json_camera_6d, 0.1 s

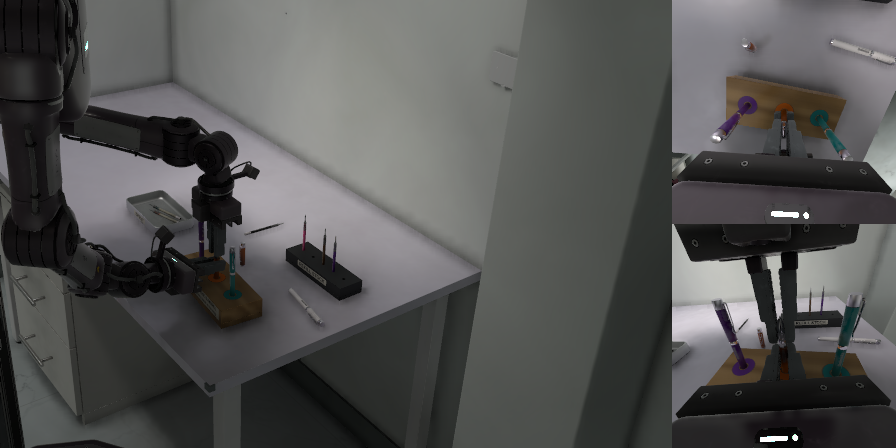R -240 80 1734, 69 -11 71, 69 38 -61, 10. L -237 48 1717, -6 88 48, 63 40 -66, 9. Base. Camera 998, 6 -87 -48
{"right": {"position": [-0.240, 0.080, 1.734], "rotation": [0.209, -0.917, -0.340, 0.690, 0.385, -0.614], "gripper": 0.010}, "left": {"position": [-0.237, 0.048, 1.717], "rotation": [0.775, -0.263, 0.575, 0.629, 0.405, -0.663], "gripper": 0.009}, "base": [0.000, 0.000, 0.000]}

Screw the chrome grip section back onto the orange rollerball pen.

{"right": {"position": [-0.240, 0.080, 1.734], "rotation": [0.211, -0.915, -0.343, 0.689, 0.388, -0.612], "gripper": 0.000}, "left": {"position": [-0.239, 0.048, 1.718], "rotation": [0.980, -0.040, 0.197, 0.191, 0.488, -0.851], "gripper": 0.000}, "base": [0.000, 0.000, 0.000]}
